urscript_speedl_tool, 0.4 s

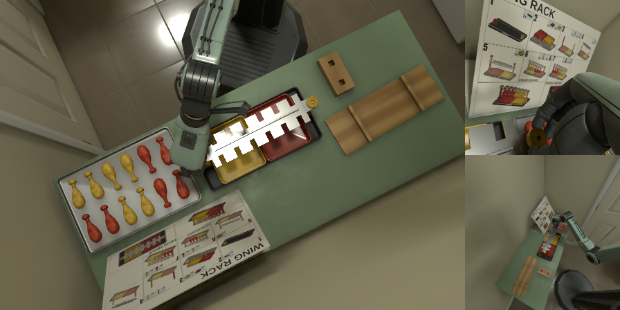R -95 1010 115, 1 100 1, -34 1 -94, 21, tips 18 36 149, 31 77 150, 8 75 150, -14 50 69. Base. Camera 2028, -1 99 12, 100 1 0

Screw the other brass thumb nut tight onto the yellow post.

speedl(in_tool([0.004, 0.000, 0.001, -0.01, 0.01, 1.30]), a=5)
rq_move(242)
set_thumb([0.000, 0.000, 0.000])
set_index([0.000, 0.000, 0.000])
set_middle([0.000, 0.000, 0.000])
set_ring([0.000, 0.005, -0.004])
set_base([0.000, 0.000, 0.000])
